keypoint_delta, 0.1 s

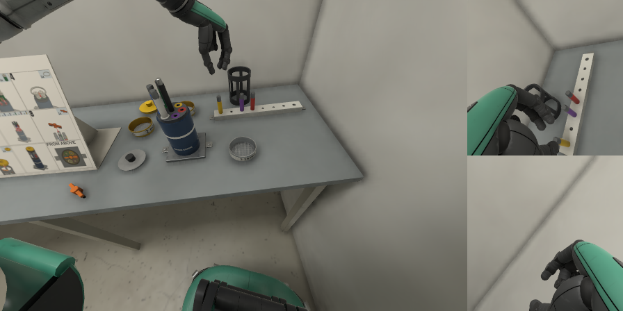R 175 -301 261, 13 82 56, 19 -58 80, 17, tips 15 24 124, 15 70 126, 6 43 74, -10 40 66, -22 39 60. L -54 178 442, -1 100 -1, -65 -1 -76, 22, tips 14 -29 124, 24 -66 125, 6 -65 125, -10 -41 66, -22 -39 59. Base. Head 13 38. Camera 385, -4 78 62, 100 5 0

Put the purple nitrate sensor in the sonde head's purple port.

R500500500499503496501498504t500500500i500500500m500500500r500500500l500500500 L534533531508501490492501511t500500500m500501500r500500500l500501501 B500500500
